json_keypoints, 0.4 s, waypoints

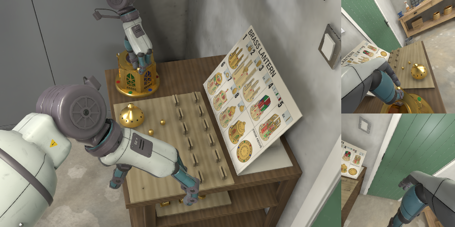R 491 -486 429, 0 -1 -100, 90 -44 0, 119, tips 21 -14 152, 30 130 154, 6 130 155. L 635 156 139, -1 1 -100, -34 94 1, 4, tips 22 -41 153, 24 -74 154, 9 -56 79. Base. Camera 382 -878 1109, 22 62 -75, 95 -32 2
{"right": {"points": [491.6, -485.3, 549.3, 429.0, -455.6, 429.2, 553.6, -517.1, 429.4], "thumb": [21.3, -13.6, 151.9], "index": [29.9, 129.6, 153.6], "middle": [5.8, 130.3, 154.5]}, "left": {"points": [635.6, 155.5, 259.5, 630.6, 167.4, 139.6, 638.7, 145.1, 139.4], "thumb": [22.1, -40.9, 153.1], "index": [24.0, -74.4, 154.0], "middle": [8.9, -55.5, 78.6]}, "base": [0.0, 0.0, 0.000]}

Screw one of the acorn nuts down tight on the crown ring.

{"right": {"points": [491.9, -486.9, 548.3, 429.2, -457.1, 428.3, 553.9, -518.6, 428.4], "thumb": [21.2, -13.5, 151.9], "middle": [5.7, 130.2, 154.5]}, "left": {"points": [635.4, 154.5, 259.0, 636.3, 164.1, 138.9, 632.0, 144.6, 139.0], "thumb": [23.6, -54.3, 149.1], "index": [26.0, -63.8, 150.7], "middle": [8.8, -55.6, 78.7]}, "base": [0.0, -0.3, 0.000]}
